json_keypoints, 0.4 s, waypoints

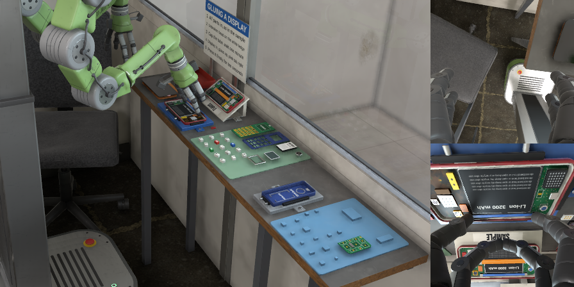R 464 -61 38, 42 0 -91, 0 100 0, 78, tips 18 -47 146, 18 48 147, -18 6 139, -18 -5 138. L 352 314 78, 0 0 -100, 12 -99 0, 126, tips 18 74 147, 18 -74 147, -18 -74 147, -18 74 147. Base. Camera -406 -1742 961, 43 76 -49, 88 -47 5
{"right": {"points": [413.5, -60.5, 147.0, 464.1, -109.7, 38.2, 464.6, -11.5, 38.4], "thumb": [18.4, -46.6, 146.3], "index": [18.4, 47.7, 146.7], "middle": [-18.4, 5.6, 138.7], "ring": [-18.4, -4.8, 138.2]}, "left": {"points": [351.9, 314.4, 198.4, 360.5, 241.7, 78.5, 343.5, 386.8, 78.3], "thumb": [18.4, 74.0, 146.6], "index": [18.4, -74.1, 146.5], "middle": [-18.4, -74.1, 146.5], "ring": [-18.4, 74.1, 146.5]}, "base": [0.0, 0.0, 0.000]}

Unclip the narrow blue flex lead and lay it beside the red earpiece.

{"right": {"points": [413.7, -60.8, 157.4, 464.1, -102.8, 48.6, 464.5, -19.6, 48.5], "thumb": [18.0, -4.0, 134.5], "index": [18.4, -12.5, 123.6], "middle": [-18.4, -10.0, 130.1], "ring": [-18.4, 10.4, 129.7]}, "left": {"points": [352.3, 314.4, 198.2, 361.0, 241.7, 78.3, 343.9, 386.8, 78.1]}}
